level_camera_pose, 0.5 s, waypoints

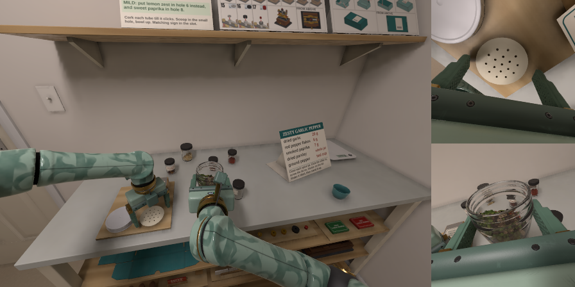R -17 329 379, -7 15 99, 100 1 7, 84. L -220 474 366, -1 100 0, 72 0 69, 101. Base. Camera 506, 0 48 88, 100 0 0
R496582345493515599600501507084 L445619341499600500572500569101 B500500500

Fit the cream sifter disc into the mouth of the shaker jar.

R496582345493516599600500507074 L444620341499600501572500569101
